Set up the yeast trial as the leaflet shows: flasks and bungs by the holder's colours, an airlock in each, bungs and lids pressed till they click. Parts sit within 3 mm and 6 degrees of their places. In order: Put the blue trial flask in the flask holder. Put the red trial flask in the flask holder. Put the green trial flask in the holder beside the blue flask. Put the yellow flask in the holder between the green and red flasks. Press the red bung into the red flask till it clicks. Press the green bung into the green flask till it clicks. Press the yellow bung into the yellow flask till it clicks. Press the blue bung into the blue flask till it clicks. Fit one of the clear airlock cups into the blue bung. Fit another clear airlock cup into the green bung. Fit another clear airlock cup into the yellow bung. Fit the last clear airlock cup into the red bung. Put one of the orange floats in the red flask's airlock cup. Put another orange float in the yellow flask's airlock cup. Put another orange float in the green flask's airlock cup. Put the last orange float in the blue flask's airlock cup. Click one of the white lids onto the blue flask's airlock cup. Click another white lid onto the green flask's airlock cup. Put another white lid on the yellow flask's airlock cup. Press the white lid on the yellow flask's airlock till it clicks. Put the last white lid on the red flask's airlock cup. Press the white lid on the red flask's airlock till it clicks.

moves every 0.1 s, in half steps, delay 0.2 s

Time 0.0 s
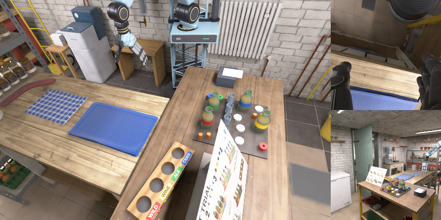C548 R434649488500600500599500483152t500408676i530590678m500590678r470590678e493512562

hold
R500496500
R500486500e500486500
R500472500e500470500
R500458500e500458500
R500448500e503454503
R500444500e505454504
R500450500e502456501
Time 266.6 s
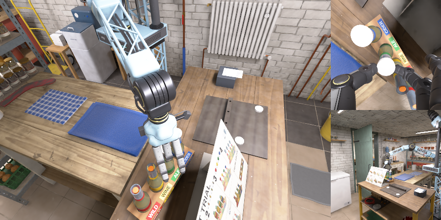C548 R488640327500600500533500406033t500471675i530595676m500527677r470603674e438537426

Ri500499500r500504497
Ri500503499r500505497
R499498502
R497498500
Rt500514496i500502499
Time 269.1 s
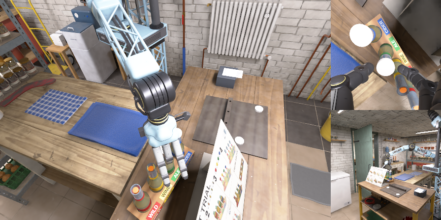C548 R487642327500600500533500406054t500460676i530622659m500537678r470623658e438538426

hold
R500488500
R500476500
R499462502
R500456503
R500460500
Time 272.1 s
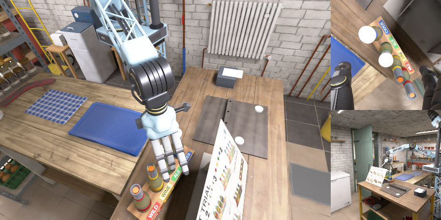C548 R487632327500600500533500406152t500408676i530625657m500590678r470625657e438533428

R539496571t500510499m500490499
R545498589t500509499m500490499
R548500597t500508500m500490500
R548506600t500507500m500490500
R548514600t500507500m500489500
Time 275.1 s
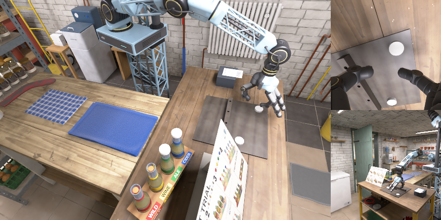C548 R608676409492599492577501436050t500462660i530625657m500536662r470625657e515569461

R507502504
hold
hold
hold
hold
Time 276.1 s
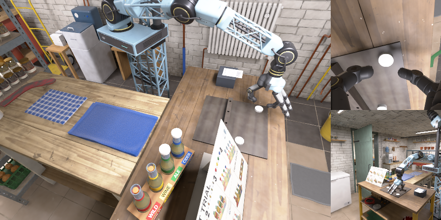C548 R612678410493599490579500438050t500462660i530625657m500536662r470625657e516569462

hold
hold
R501520498
R498528499
R496536502
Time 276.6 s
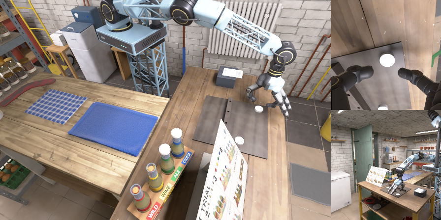C548 R612679410493599490579500438050t500462660i530625657m500536662r470625657e518573462

R496534502
R495532503
R496526502
R496514502
hold
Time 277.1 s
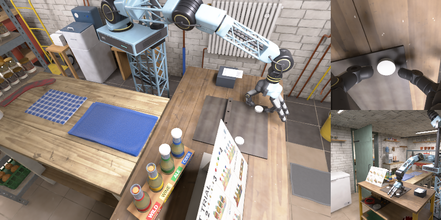C548 R612688409492599490579500438050t500462660i530625657m500536662r470625657e518578462

R496502505
Rt500502498m500498498
Rt500506498m500494498
Rt500509498m500491498
Rt500506500m500494500
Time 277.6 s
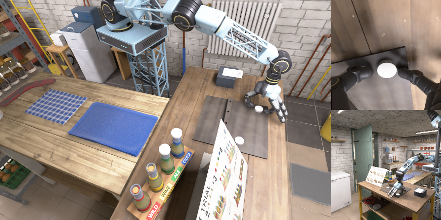C548 R612689409493599490579500438049t500463659i530625657m500535661r470625657e518579462

Rt500500499i500498502m500498499r500498502
Rt500503499i500493506m500495499r500493506
Rm500495498
Ri500492506r500492506
Ri500492506r500492506
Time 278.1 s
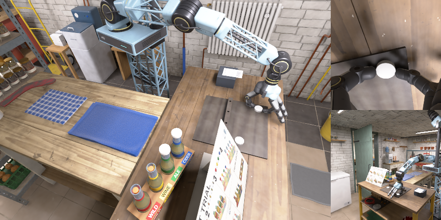C548 R612690409493599490579500438037t500468658i530621660m500528660r470621660e519580463

Ri500492506r500492506
Ri500492505r500492505
Ri500494504m500496499r500494504
hold
R494492500i500495503r500497502
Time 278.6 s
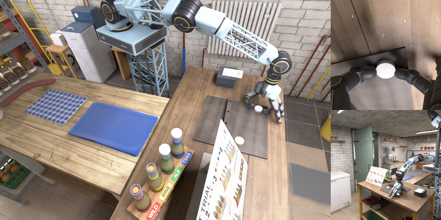C548 R612689409493599490579500438036t500469658i530611668m500528660r470609669e519580463

R489478498
R468464494
R440456487
R415448482e437400456
R402444482e430402458
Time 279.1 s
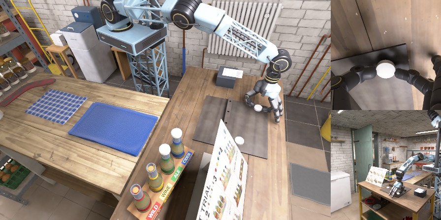C548 R608685408493599490579500438036t500469658i530606670m500528660r470606671e514568459

R397444482502502501500
R395444484502506501500
R394446482502506501500
R396448479502506501500
R398452478502506501500
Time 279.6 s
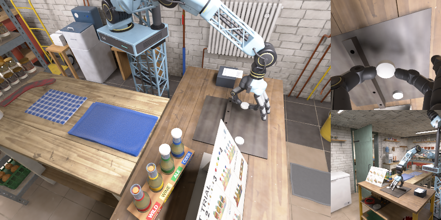C548 R584672403493599490577499437036t500469658i530606671m500528660r470606671e495540452

R402454476502506501500
R404456473502506501500
R404458470502506501500
R401454470502506501500
R399450471502506501500
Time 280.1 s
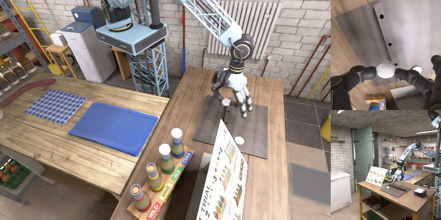C548 R558660397492599490574499433036t500469658i530606671m500528660r470606671e477523450

R400452466502506501500
R403456459502506501500
R406462453502506501500e433472492
R407462449502506501500
R409462440502506501500
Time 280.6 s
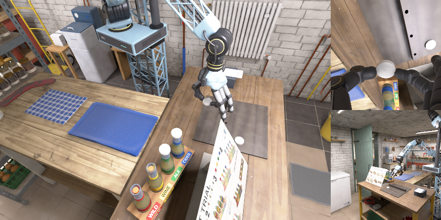C548 R532648387492599491571499429036t500469658i530606671m500528660r470606671e459512449

R416468435502506501500
R421472426500506500500
R423474421500506500500
R427476416499506502500
R433482413499506502500
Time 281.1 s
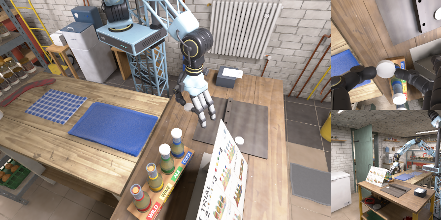C548 R510639370492599492567500426036t500469658i530606671m500528660r470606671e446510446

R435486410500506500500
R438488407500506500500
R442488402499506502500
R447490402499504502500
R447492402500504500500
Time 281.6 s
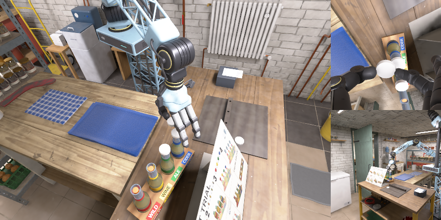C548 R493635347491599493563500422036t500469658i530606671m500528660r470606671e440519437

R446494400498506499500
R452496400497506500500
R458498405497506500500
R464502422
R473508445499502502500
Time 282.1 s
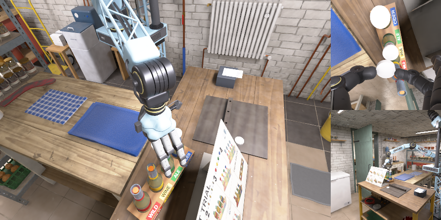C548 R480633321491599494559500419036t500469658i530606671m500528660r470606671e439538426

R486508470
hold
hold
R499498502497500500500
R499500502
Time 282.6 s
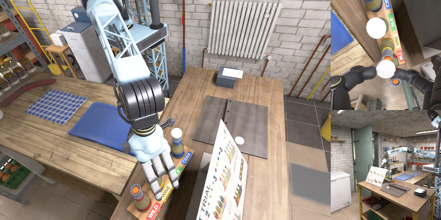C548 R475635310490599494558501419036t500469658i530606671m500528660r470606671e441549422

hold
hold
hold
hold
R503500500
R506500500
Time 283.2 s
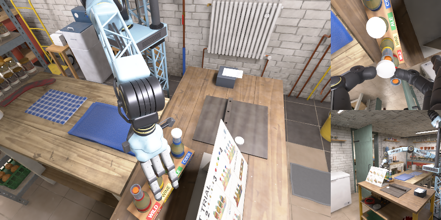C548 R475635310490599493558500418036t500469658i530606671m500528660r470606671e440548422

R506500500
hold
hold
R497502500
R498512499501500498500
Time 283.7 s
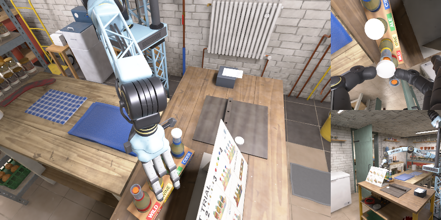C548 R476635310490599493558500419036t500469658i530606671m500528660r470606671e441549422

R498522499
R500526500
R500522500501500498500
R500518500
R497518500
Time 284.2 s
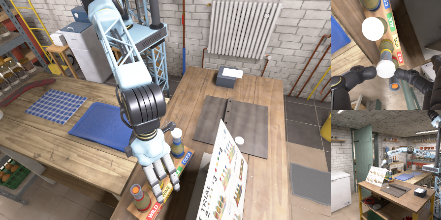C548 R476640310491599494558500419036t500469658i530606671m500528660r470606671e441552421

R499518502
R500514503
R502508501
hold
hold
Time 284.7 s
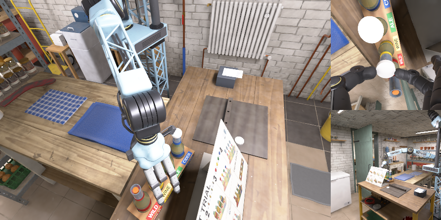C548 R476644310491599494558500419036t500469658i530606671m500528660r470606671e441554420

hold
Rt500502499m500498500
Rt500501500m500499500
Rt500499500m500501500
hold
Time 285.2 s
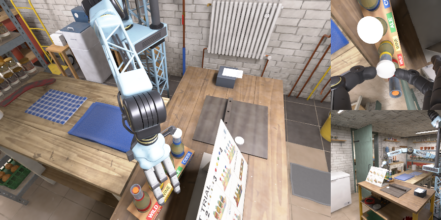C548 R476644310491599494558500419036t500469658i530606671m500529660r470606671e441554420

Rt500498500m500501500
Rt500498500m500501500
Rt500495500m500504499
Rt500494501i500508495m500506501r500508495
Rt500496501i500513491r500513491
Ri500514490r500515489
Ri500511491r500511491
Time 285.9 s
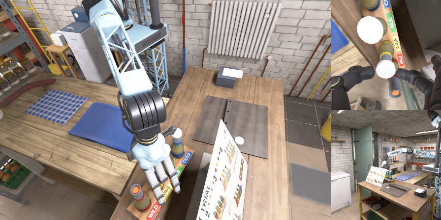C548 R476644310491599494558500419047t500464659i530609669m500534660r470609669e441554420

Ri500507494r500507494
Ri500505496r500504496
hold
Rr500502499
R499496502
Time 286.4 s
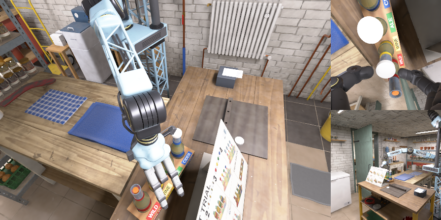C548 R476644310491599494558500419050t500462659i530624657m500535661r470623658e441554420

R499488502
R499482502
R500482500499500502500
R502488501
R502494501499500502500
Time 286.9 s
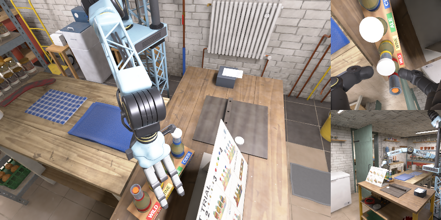C548 R476641310491599494558500419050t500462659i530625657m500535661r470625657e441552421

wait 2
Rt500502499m500497499
Rt500506499m500494499
Rt500509499m500491499
Rt500510499m500489499
Rt500509500m500488500
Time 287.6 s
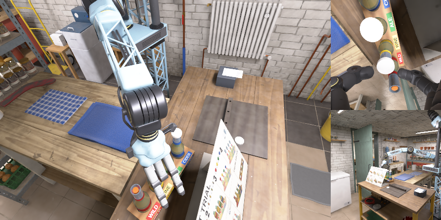C548 R476640310490599493558500419043t500465659i530625657m500532660r470625657e441552421

Rt500509500m500488500
Rt500510500m500489500
Rm500495500
Rt500508499m500496500
Rt500498498i500499501m500496498r500499501
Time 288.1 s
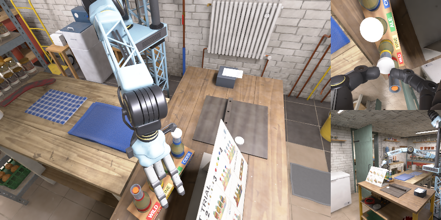C548 R476640310490599493558500419014t500478659i530625657m500516660r470625657e441552421

Rt500498499i500501500m500499500r500499500
Rt500501500r500500499
Rt500501500i500499500m500499500r500500499
Rt500506498i500497503m500491496r500497503
Rt500502500i500501499m500500501r500501500
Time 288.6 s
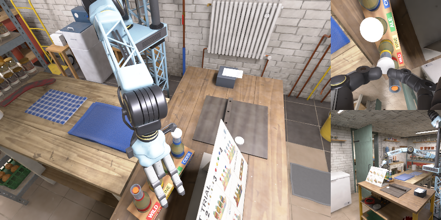C548 R476640310490599493558500419009t500481658i530625657m500513660r470623657e441552421

Rt500502499i500503497m500499499
Rt500501501i500504496m500505502
hold
Ri500505496
R499502502i500503497
